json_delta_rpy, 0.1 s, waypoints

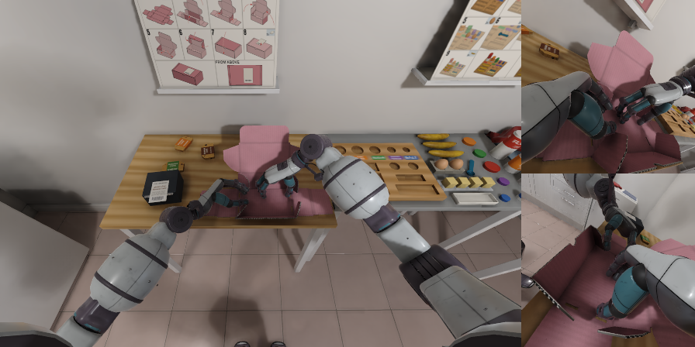R 576 -59 24, -8 2 -100, 0 100 2, 70, tips 21 12 153, 30 103 155, 6 103 154. L 555 64 42, 7 -91 -41, -100 -8 1, 29, tips 21 -33 153, 30 -81 154, 6 -83 154. Base. Head 0 52. Camera 129 0 719, 62 0 -79, 0 -100 0

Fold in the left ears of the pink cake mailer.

{"right": {"position": {"x": -0.4, "y": -0.6, "z": -10.5}, "rotation": {"roll": 0.8, "pitch": 0.7, "yaw": 0.0}, "grip": 0.58, "thumb": {"thumb_x": -1.0, "thumb_y": 1.9, "thumb_z": 0.3}, "index": {"index_x": 0.0, "index_y": 0.2, "index_z": 0.0}, "middle": {"middle_x": 0.3, "middle_y": 0.0, "middle_z": 0.6}}, "left": {"position": {"x": 1.2, "y": 21.9, "z": -0.2}, "rotation": {"roll": -0.1, "pitch": 0.1, "yaw": -0.3}, "grip": 0.28, "thumb": {"thumb_x": -1.2, "thumb_y": 3.4, "thumb_z": 0.4}, "index": {"index_x": 0.0, "index_y": -1.1, "index_z": 0.0}, "middle": {"middle_x": 0.0, "middle_y": 0.5, "middle_z": 0.1}}, "base": {"forward": 0.0, "left": -0.3, "turn_left": 0.0}, "head": {"pan": -0.1, "tilt": 0.0}}
